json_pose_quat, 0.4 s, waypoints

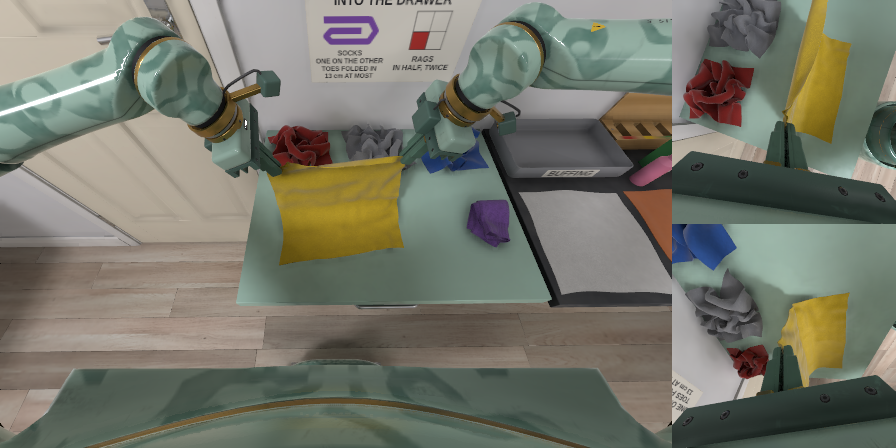R 517 -135 919, 16 34 -93, -97 -9 -20, 2. L 487 113 921, 17 -35 -92, -98 -15 -13, 2. Base. Head 0 60. Camera 169 0 1271, 50 0 -87, 0 -100 0
{"right": {"position": [0.517, -0.135, 0.919], "rotation": [0.182, -0.738, 0.648, 0.052], "gripper": 0.002}, "left": {"position": [0.487, 0.113, 0.921], "rotation": [0.075, 0.734, -0.649, 0.184], "gripper": 0.002}, "base": [0.000, 0.000, 0.000], "head": [-0.001, 1.052]}

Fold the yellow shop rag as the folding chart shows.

{"right": {"position": [0.516, -0.136, 0.889], "rotation": [0.194, -0.737, 0.646, 0.035]}, "left": {"position": [0.487, 0.113, 0.890], "rotation": [0.062, 0.734, -0.647, 0.198], "gripper": 0.000}, "head": [-0.001, 1.053]}
